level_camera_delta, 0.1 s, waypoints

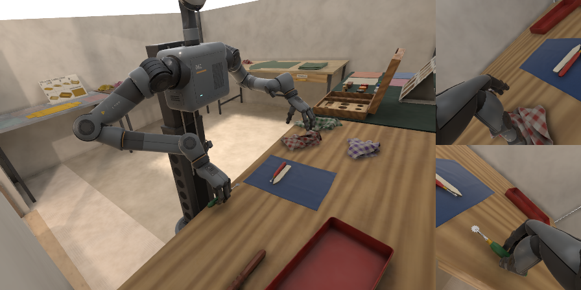R -44 530 600, 0 100 0, 75 -1 -66, 12, tips 17 28 124, 24 57 125, 6 56 124, -13 54 122. L 346 455 982, -1 100 -1, -62 0 79, 96, tips 17 13 122, 29 -106 123, 6 -107 125, -18 -107 121. Base. Camera 1379, -5 47 88, 99 11 0

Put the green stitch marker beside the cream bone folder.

R557492515501500500488t502520494i499490496m500497498r500496498 L500500499500499500500
